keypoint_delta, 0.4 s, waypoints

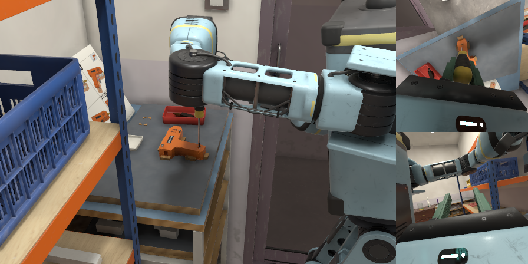R 161 451 977, -47 -42 -78, -86 -1 52, 52. L -1 498 1064, -1 100 -1, -73 -2 -68, 29. Base. Camera 1571, 0 49 87, 100 0 0

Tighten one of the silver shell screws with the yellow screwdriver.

R500500500 L503501499515501531482500474 B500499500
